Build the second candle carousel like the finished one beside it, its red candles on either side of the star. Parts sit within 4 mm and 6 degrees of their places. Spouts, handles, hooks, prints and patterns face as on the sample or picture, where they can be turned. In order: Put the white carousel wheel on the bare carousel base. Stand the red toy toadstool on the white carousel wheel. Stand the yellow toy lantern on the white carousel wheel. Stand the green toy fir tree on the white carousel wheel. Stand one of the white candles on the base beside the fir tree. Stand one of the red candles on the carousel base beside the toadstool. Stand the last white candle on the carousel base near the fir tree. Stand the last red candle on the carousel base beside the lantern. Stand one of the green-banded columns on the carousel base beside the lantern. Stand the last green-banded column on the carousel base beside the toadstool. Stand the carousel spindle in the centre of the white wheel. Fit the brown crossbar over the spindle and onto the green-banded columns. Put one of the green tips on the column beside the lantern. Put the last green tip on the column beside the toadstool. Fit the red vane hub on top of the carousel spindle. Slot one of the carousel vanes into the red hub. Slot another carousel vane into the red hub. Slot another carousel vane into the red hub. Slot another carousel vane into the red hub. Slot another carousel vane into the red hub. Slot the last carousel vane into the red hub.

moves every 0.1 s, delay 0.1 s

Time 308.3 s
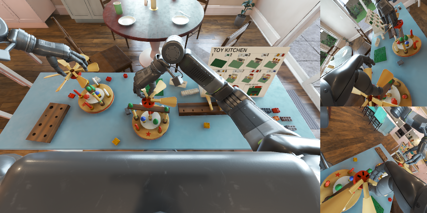C563 R484607318495600504404496472017t514530625i524561625m506562626r490542558l478541552e572595300 L405594339500600500410500457074t515498625i524408626m506408626r490460566l479461560e367559257 E500562

R507499500500524500500i500502500l500499503
R508499499501526500500r500500504
R508499498501527500500r500500502l500500502
R508499498500527500500r500500502
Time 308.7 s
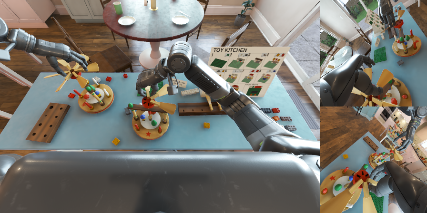C563 R487607318496600506400496508018t514530625i524563625m506564626r490540564l478540556e576598297 L405594339500600500410500457074t515498625i524408626m506408626r490460566l479461560e367559257 E500562

R508499497500527500500r500500502
R508499496500526500500l501500502
R507500496500525500500
R506499496500523500500
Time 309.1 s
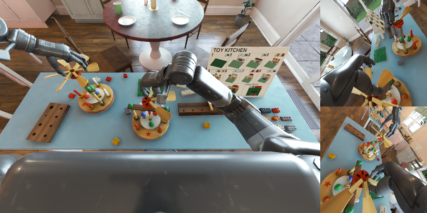C563 R490607317499600507411496545019t515530625i524564625m506564626r490540566l479540559e578601294 L405594339500600500410500457074t515498625i524408626m506408626r490460566l479461560e367559257 E500562

R505499496500521500500l500499501
R505499496500517500500
R504499497500514500500
R502499498500508500500
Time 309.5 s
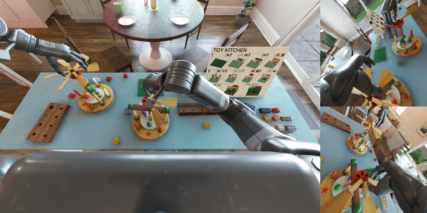C563 R492607316500600507427495568019t515530625i524564625m506564626r490540566l479539560e575604292 L405594339500600500410500457074t515498625i524408626m506408626r490460566l479461560e367559257 E500562

hold
hold
R501495499
R501490499499498500500t500504500i500499501m500496500
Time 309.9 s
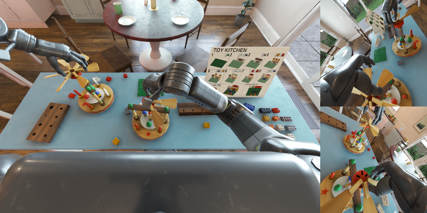C563 R492607316501600507430496572019t515530625i524564625m506564626r490540566l478539560e574604292 L405594339500600500410500457074t515498625i524408626m506408626r490460566l479461560e367559257 E500562

R498490497496490500500t500506500i500496501m500494500
R495494495494482500500t500506500i500495500m500494500
R496497496495485501500t500505500i500493500m500495500
R500498498t501504499i500497499m500497499l500500499
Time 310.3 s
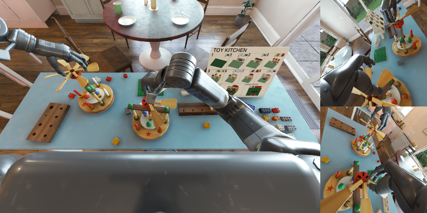C563 R490604315500600501419500559008t515536625i524559626m506558626r490540566l478539560e573602294 L405594339500600501410500457074t515498625i524408626m506408626r490460566l479461560e367559257 E500562

R501500499t501511496i499494498m500494497r500500498l501501498
R501501499t500501500i500498500m500499500r500499500l501500500
R501503499499501500500m500501501r500500501
R501504500498501501500m500502501r500500501l500500501
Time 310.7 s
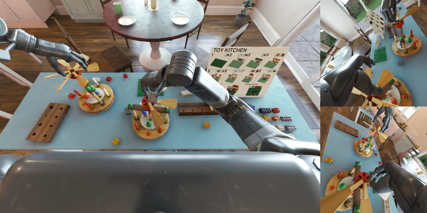C563 R490604315500600500418500558000t515541623i524555625m506554625r490540566l479539559e573602294 L405594339500600500410500457074t515498625i524408626m506408626r490460566l479461560e367559257 E500562

R499505500498501501500i500501500
R497506500498501501500t500499500m500503501
R495506499
R495507499499501500500i500502501m500504502
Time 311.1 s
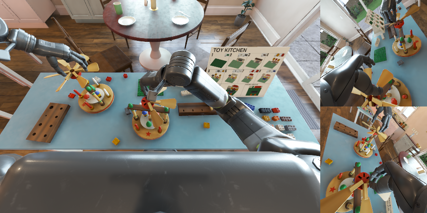C563 R489605315498600498419499559000t515539624i523554625m506553624r490540566l479539560e573603294 L405594339500600501410500457074t515498625i524408626m506408626r490460566l479461560e367559257 E500562

R497508499i500502501
R500508499499501500500t500499500m501505503
R501508499499501499500m501506504
R501507499i501501500
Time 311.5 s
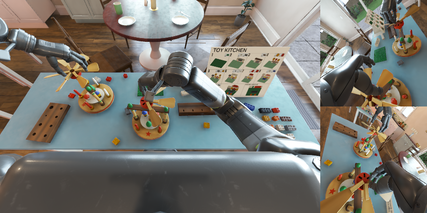C563 R487605315497600498420499560001t515538624i523556626m506553623r490540566l479539560e571603294 L405594339500600501410500457074t515498625i524408626m506408626r490460566l479461560e367559257 E500562

R501504498500499499500m501507505
R501501497500498499500t501495501i501504500m501511505
R501499497501498499500t501489501i500508500m501519505
R501497498501498499500t500489501m500520504
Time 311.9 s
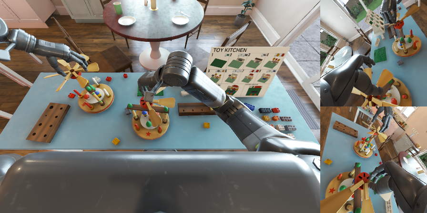C563 R487605315499600499419500559006t515536624i524558626m506555624r490540566l479539560e571603294 L405594339500600500410500457074t515498625i524408626m506408626r490460566l479461560e367559257 E500562

R504497501501499499500t500493500m500514502
R506496504t500499500m500498498
R506497503m500493498
Rt500502500m500493498
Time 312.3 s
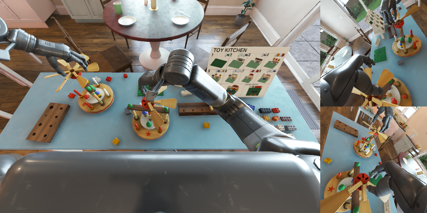C563 R489604316500600500418500558024t515528625i524564626m507570627r490540566l479539560e572602295 L405594339500600500410500457074t515498625i524408626m506408626r490460566l479461560e367559257 E500562

hold
hold
hold
R505491500500499500500t500498500i500502500m500501500
R512483501500497500500e502494505
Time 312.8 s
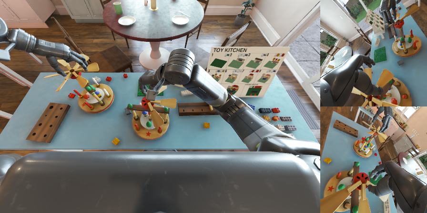C563 R489604316500600500418500558020t515529625i524564626m507565625r490540566l479539560e572601295 L405594339500600500410500457074t515498625i524408626m506408626r490460566l479461560e367559257 E500562

R528484504500495500500
R543491506500493500500
R554498508500492500500
R557504508500492500500
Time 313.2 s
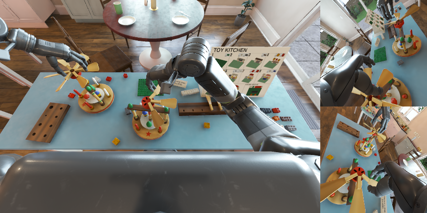C563 R499598318500600500415500552023t515528625i524566626m507566625r490540566l479539560e580599295 L405594339500600500410500457074t515498625i524408626m506408626r490460566l479461560e367558257 E500562

R558509508500491500500
R557513508500491500500
R556516508499491500500e540497465
R555519508499491500500
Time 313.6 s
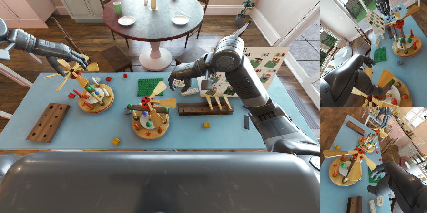C563 R522602321500600501409500541023t515528625i524566626m507566625r490540566l479539560e601598283 L405594339500600501410500457074t515498625i524408626m506408626r490460566l479461560e367559257 E500562

R554521508500491500500
R554523508500492500500
R552526507500492500500
R551528507500491500500
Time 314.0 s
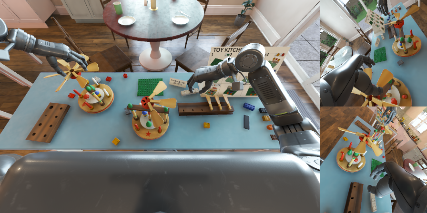C563 R545611325500600500404500529023t515528625i524566626m507566625r490540566l479539560e615595269 L405594339500600500410500457074t515498625i524408626m506408626r490460566l479461560e367558257 E500562

R548531507500491499500
R546534507501491499500
R543538507501491500500
R539541506500491500500
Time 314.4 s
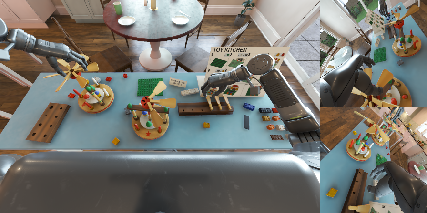C563 R565624328500600500401500517023t515528625i524566626m507566625r490540566l479539560e620593260 L405594339500600501410500457074t515498625i524408626m506408626r490460566l479461560e366559257 E500562

R534545505500491499500
R529548504500491499500
R521548503500492499500
R512544502501493500500
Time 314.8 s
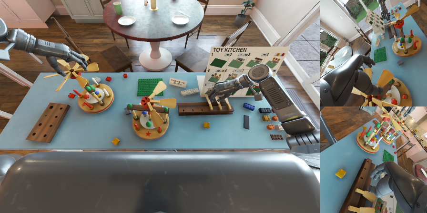C563 R580643331500600499400500505023t515528625i524566626m507566625r490540566l479539560e619595259 L405594339500600501410500457074t515498625i524408626m506408626r490460566l479461560e366558257 E500562

R506532501501495500500
R502522500500497499500
R500512500
R500505500
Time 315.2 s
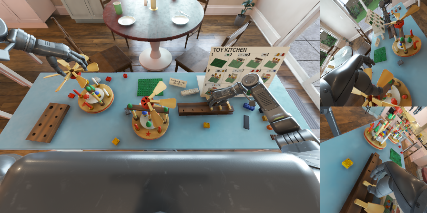C563 R583658331500600499400500497023t515528625i524566626m507566625r490540566l479539560e615599261 L405594339500600500410500457074t515498625i524408626m506408626r490460566l479461560e366558257 E500562

R500501499
R500500499
hold
hold
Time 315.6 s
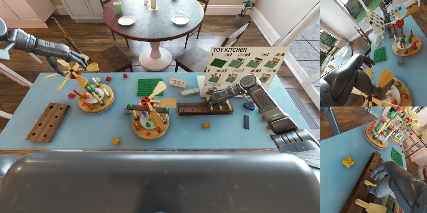C563 R583659331500600500400500497023t515528625i524566626m507566625r490540566l479539560e614600261 L405594339500600500410500457074t515498625i524408626m506408626r490460566l479461560e366558257 E500562

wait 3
R500500500
hold
hold
R500499500
hold
R500500500
R500503500501499500500
R500507500
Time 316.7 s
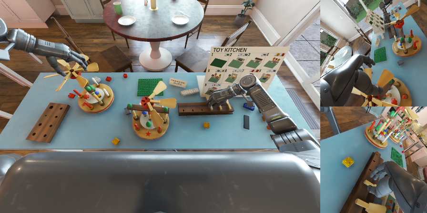C563 R583659332500600500400500497023t515528625i524566626m507566625r490540566l479539560e614600261 L405594339500600500410500457074t515498625i524408626m506408626r490460566l479461560e366559257 E500562

R500511499
R500512499t500504500i500496500m500497500
R501510499t500507500i500494500m500495500
R500505500i500493500m500495500
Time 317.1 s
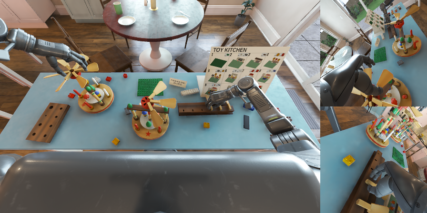C563 R583664332500600500400500496022t515528625i524565626m507565625r490540566l479539560e613601262 L405594339500600500410500457074t515498625i524408626m506408626r490460566l479461560e367559257 E500562

R500502500t500506500i499493500m500494500
Rt500506500i499493500m500494500
Rt500501499i500497499m500494499
Rt500507497i499496498m499498498
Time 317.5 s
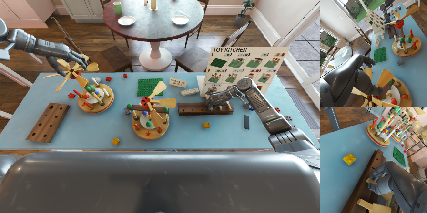C563 R583665332500600500400500496009t515534625i524558626m507558626r490540566l479539560e612602262 L405594339500600500410500457074t515498625i524408626m506408626r490460566l479461560e366558257 E500562

Rt501516494i499493497m499495497r500500497l500500498
Rt502524491i498490496m499492496
Rt502524491i498489496m499490495r500500497l501500497
Rr500500497
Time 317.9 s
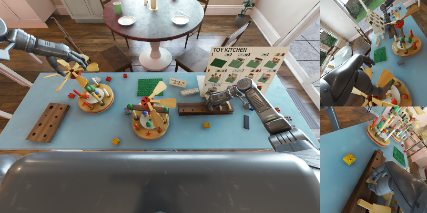C563 R583665332500600500400500496007t515535624i524557626m506558625r490540564l479539558e612602262 L405594339500600500410500457074t515498625i524408626m506408626r490460566l479461560e366559257 E500562

R500497499t503522492i497488496r500500497l501501497
R500488499r500500497
R500477500500499501500
R498463499501497501500i498488495r500501497l500500498
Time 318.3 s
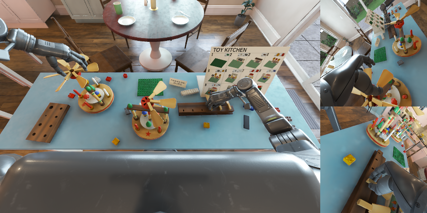C563 R583664332500600500400500496007t515536624i523557626m505558625r490540561l479540555e613601261 L405594339500600500410500457074t515498625i524408626m506408626r490460566l479461560e366558257 E500562

R496452498501496500500
R491447497501496500500
R486447497501496501500r499501498l500501498
R479449496500496501500
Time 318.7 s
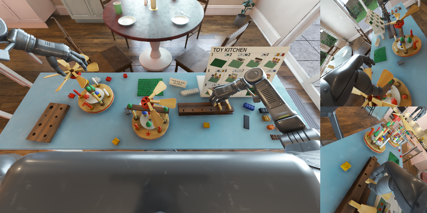C563 R581645331500600502400500491007t515536624i524557626m505558625r490541558l479540553e617596261 L405594339500600500410500457074t515498625i524408626m506408626r490460566l479461560e366559257 E500562

R475451496500496501500
R470455495500496501500t502522491r500501499l500501499
R467459494501496501500
R462461493501495502500
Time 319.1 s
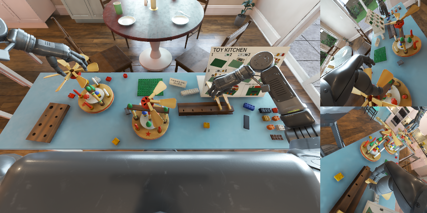C563 R570625330499600503401499485007t515536624i524557626m505558625r490542556l478541551e618592265 L405594339500600500410500457074t515498625i524408626m506408626r490460566l479461560e366559257 E500562

R459463493501495502500
R457467493500496501500
R455471493500496501500
R454474492501496501500
